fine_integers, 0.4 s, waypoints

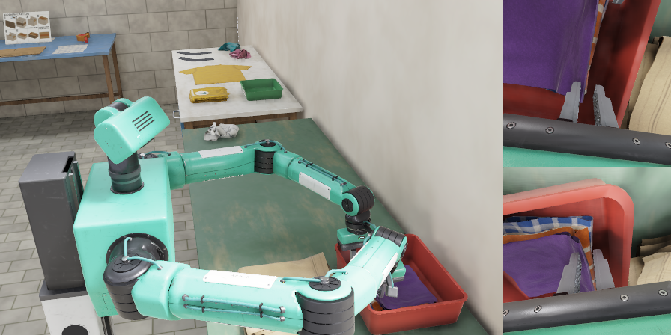R 672 -122 74, 4 26 -97, -100 -1 -5, 18. L 669 -5 75, 5 -14 -99, -100 -1 -5, 18. Base. Camera 207 -1072 968, 13 89 -45, 99 -16 -3
67167,-12245,7390,-20848,20411,2172,1760,66927,-490,7481,21833,-21639,2017,1839,0,0,0

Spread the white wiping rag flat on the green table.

67885,-12233,11427,-21016,20684,2589,843,67490,-404,11484,21671,-21427,1527,795,-4,-7,-1
